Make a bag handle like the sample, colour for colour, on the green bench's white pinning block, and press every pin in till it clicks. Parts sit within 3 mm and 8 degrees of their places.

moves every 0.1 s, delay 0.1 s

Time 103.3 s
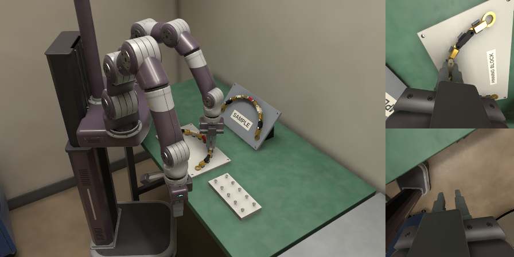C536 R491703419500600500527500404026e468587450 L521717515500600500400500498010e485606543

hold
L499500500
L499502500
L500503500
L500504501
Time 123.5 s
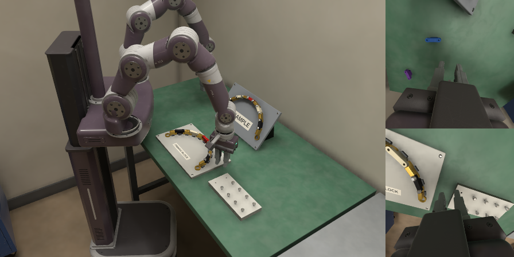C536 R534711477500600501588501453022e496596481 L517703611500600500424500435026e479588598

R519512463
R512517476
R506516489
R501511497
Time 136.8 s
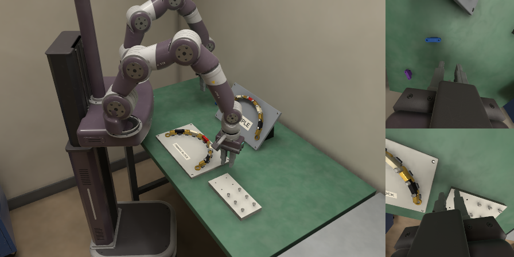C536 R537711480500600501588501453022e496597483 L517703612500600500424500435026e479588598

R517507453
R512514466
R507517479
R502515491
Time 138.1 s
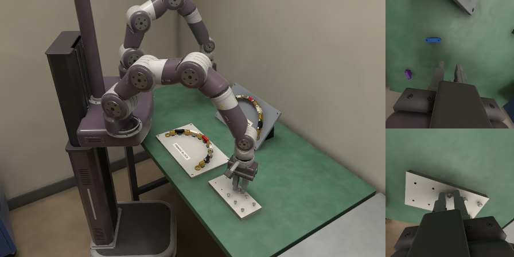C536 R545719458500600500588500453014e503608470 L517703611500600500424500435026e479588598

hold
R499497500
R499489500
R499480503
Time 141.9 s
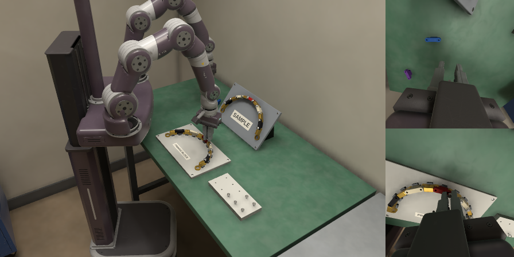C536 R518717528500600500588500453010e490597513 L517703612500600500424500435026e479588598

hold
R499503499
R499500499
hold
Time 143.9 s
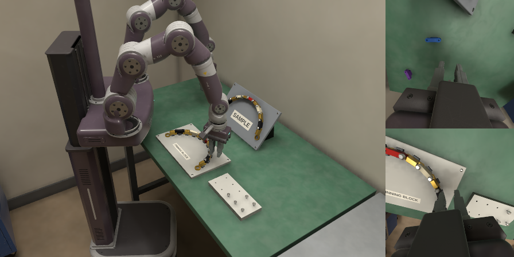C536 R526711494500600501588501453022e491593491 L517703612500600500424500435026e479588598

R513500434
R513501434
R511506441
R508513454
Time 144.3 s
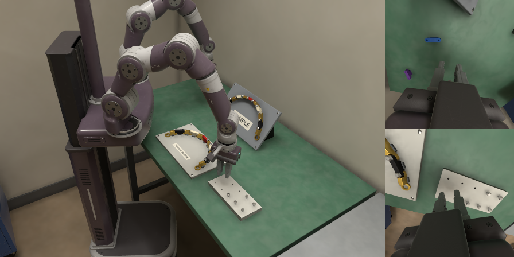C536 R532711465500600502588501453022e494596474 L517703612500600500424500435026e479588598

R505517471
R502516487
R500511497
R499505500
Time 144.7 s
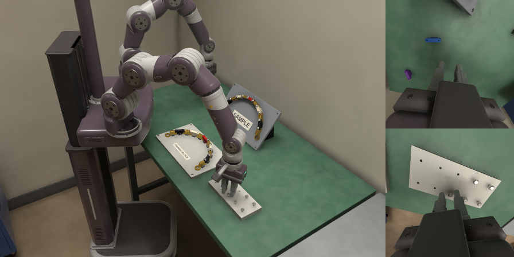C536 R535718451500600501588500453022e498604466 L517703611500600500424500435026e479588598

hold
hold
R499499500500500500478
hold
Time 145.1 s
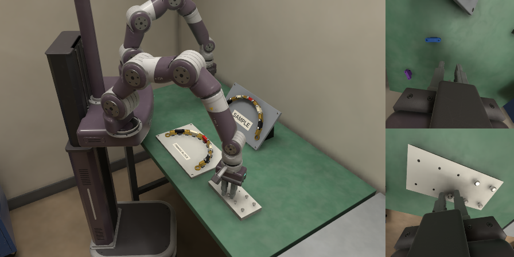C536 R535719452500600500588500453014e498604466 L517703611500600500424500435026e479588598

hold
hold
R500497500
R500489500
R498480503
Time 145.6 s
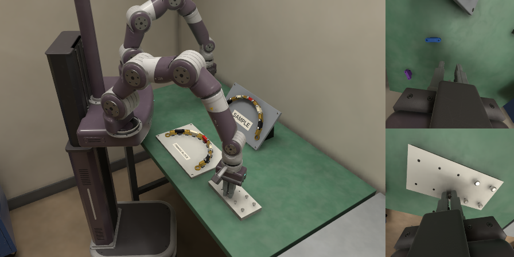C536 R535719451500600500588500453010e498604466 L517703611500600500424500435026e479588598

R496472514
R492469527
R488477544
R485489558
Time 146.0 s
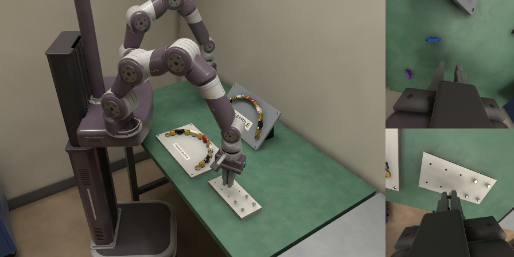C536 R534708457501600500588499453010e493596471 L517703611500600500424500435026e479588598

R484496564
R484499564
R484500564501500500500
R483500564
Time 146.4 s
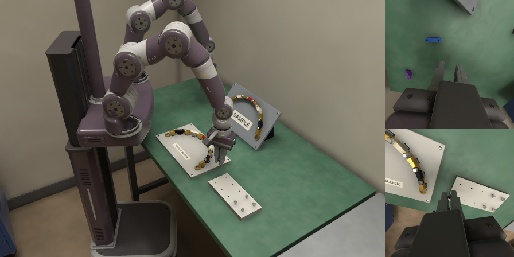C536 R527705484501600499588499453010e488590486 L517703612500600500424500435026e479588598

R483499564
R483500564
R483501563
R484501560
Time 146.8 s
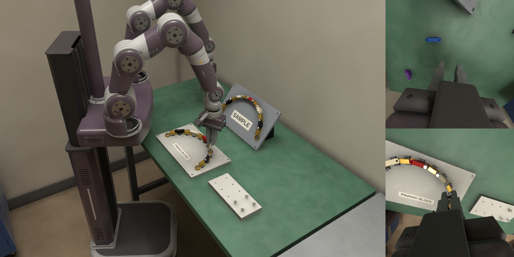C536 R519705515501600499588499453010e484589506 L517703612500600500424500435026e479588598

R487505550
R490509538
R493512522
R497512508
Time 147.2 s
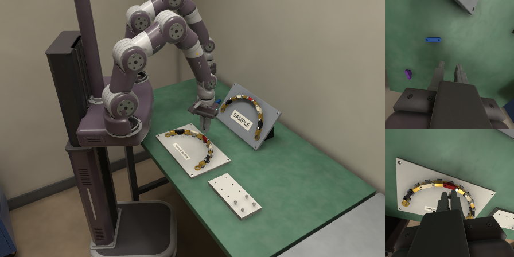C536 R514708535500600499588499453010e483592516 L517703612500600500424500435026e479588598

R498507501
R499502499
hold
hold
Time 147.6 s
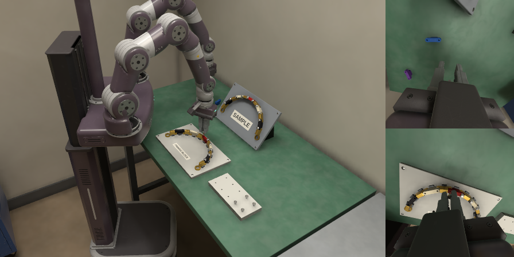C536 R514711536500600500588500453010e484593517 L517703612500600500424500435026e479588598

R499501499
R498502499
R498504499
R499505499
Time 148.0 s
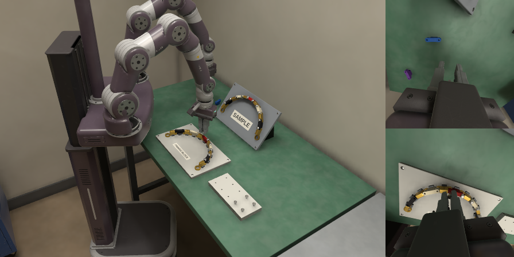C536 R513712535500600500588500453010e484594517 L517703612500600500424500435026e479588598

hold
hold
hold
R499503499
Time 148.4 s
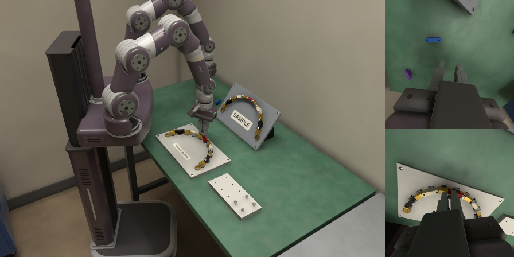C536 R514713535500600500588500453010e485595517 L517703612500600500424500435026e479588598

R500507499
R500508500
R500508500
R499509500
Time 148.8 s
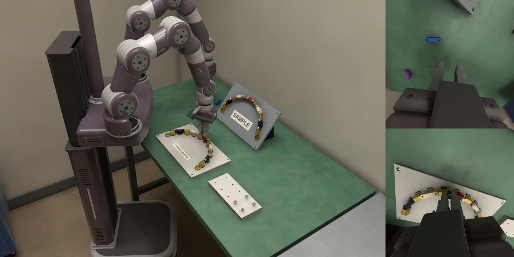C536 R514716535500600500588500453010e486596518 L517703612500600500424500435026e479588598

R499510499
R499508499
hold
R499504500
R499501500
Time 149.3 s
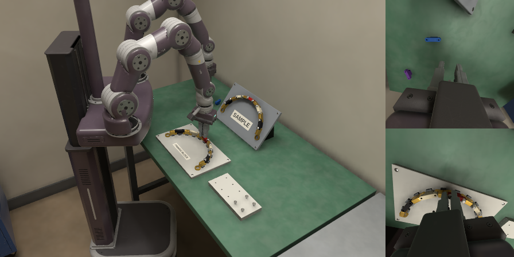C536 R514717535500600500588500453010e487598518 L517703612500600500424500435026e479588598

R499500500
hold
hold
R499499499
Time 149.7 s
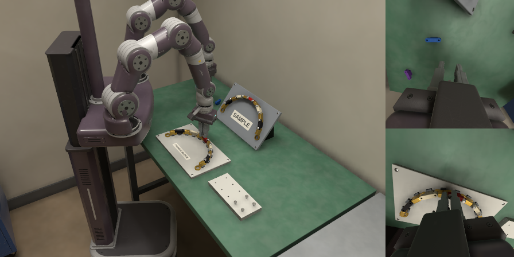C536 R514717535500600500588500453010e487598518 L517703612500600500424500435026e479588598

hold
hold
hold
R499499500500500500515
R499499500500500500512
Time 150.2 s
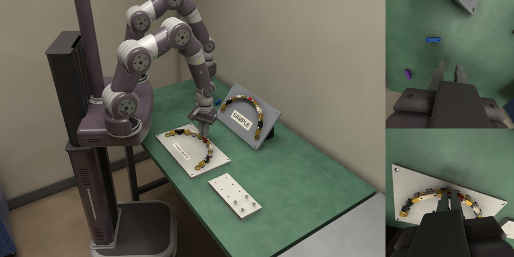C536 R514717535500600500588500453010e487597518 L517703612500600500424500435026e479588598

hold
hold
R499499499
R499494498
R501487495
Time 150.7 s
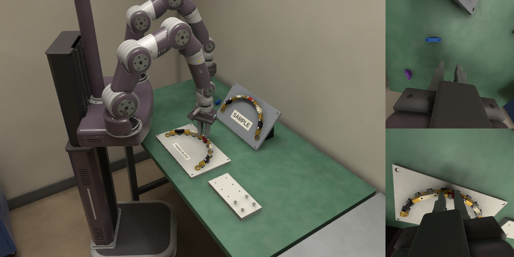C536 R514717535500600500588500453022e486597518 L517703612500600500424500435026e479588598

R507486481
R514488463
R520493449
R524497440
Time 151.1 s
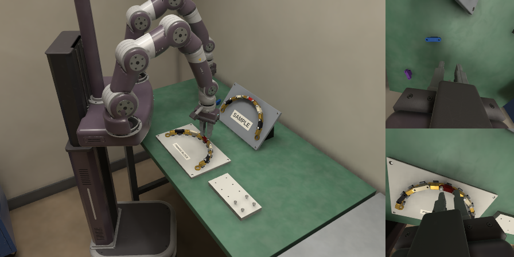C536 R519711525500600500588500453022e488593508 L517703612500600500424500435026e479588598

R525499437
R525499436
R525500436
R525500437
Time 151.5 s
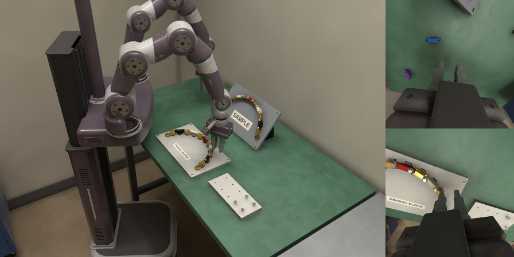C536 R530711498500600501588501453022e494595491 L517703612500600500424500435026e479588598

R525500437
R525499436
R525500437
R524502439
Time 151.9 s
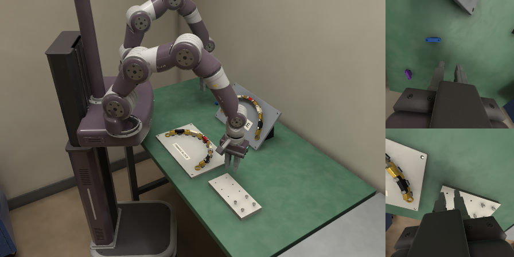C536 R542711470500600501588501453022e499601476 L517703612500600500424500435026e479588598

R520508448
R515514460
R509516477
R503515492
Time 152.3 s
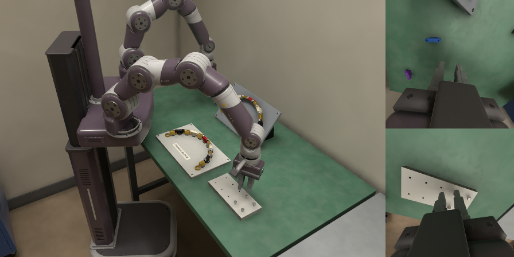C536 R550714451500600501588501453022e503608467 L517703611500600500424500435026e479588598

R500510499
hold
R499500500
hold
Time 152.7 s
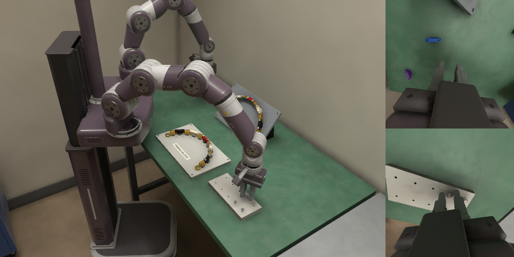C536 R551719449500600500588500453022e504612465 L517703611500600500424500435026e479588598

hold
R499500501
R499500502
hold
hold
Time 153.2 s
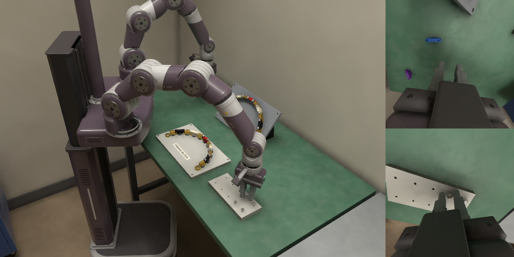C536 R551719450500600500588500453022e504612466 L517703611500600500424500435026e479588598

R499499500500500500478
hold
hold
hold
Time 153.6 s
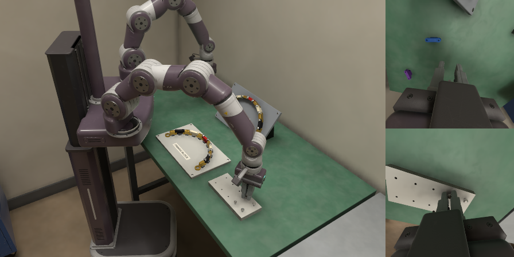C536 R551719450500600500588500453010e504612466 L517703611500600500424500435026e479588598

hold
R499492501
R499482501
R494472510
R488467523
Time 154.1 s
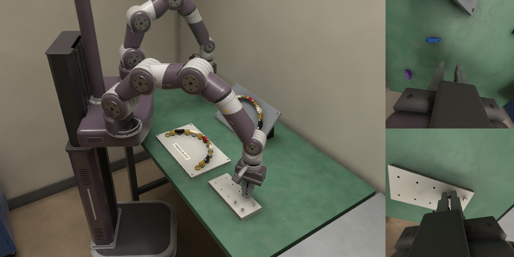C536 R551716450501600500588499453010e503610466 L517703611500600500424500435026e479588598

R481475539
R475487552
R472495559
R472498560
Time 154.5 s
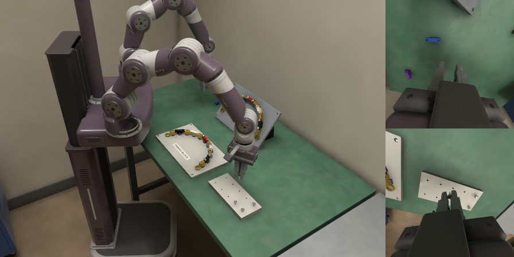C536 R542706468501600499588499453010e495595479 L517703611500600500424500435026e479588598

R471499560
R471500560
R471500560
R471500560
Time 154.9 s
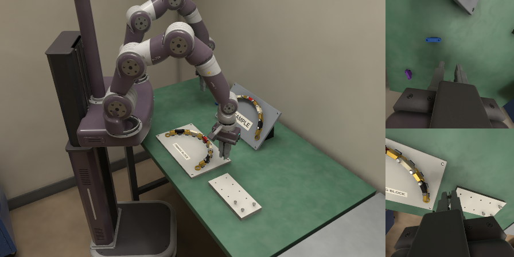C536 R530706494501600499588499453010e489590494 L517703612500600500424500435026e479588598

R471499560
R471499559
R471500558
R472501557
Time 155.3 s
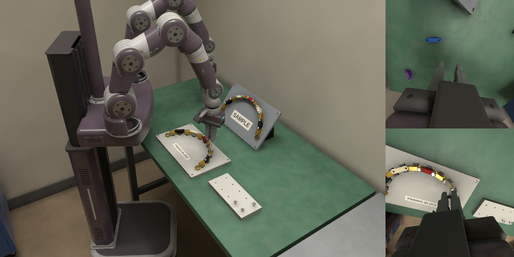C536 R519705517501600499588499453010e484589505 L517703612500600500424500435026e479588598

R476504549
R481508539
R488511524
R494512509
